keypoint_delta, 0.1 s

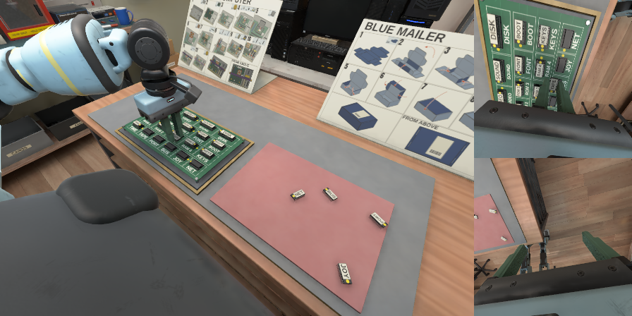R 441 129 -42, 0 100 0, 77 0 -63, 110. L -158 334 401, 0 100 -1, -66 -1 -75, 15. Base. Head 39 46. Camera 413, 0 73 69, 100 0 0

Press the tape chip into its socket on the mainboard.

R500500500 L451506531505499507495499497 B500500500 E500500
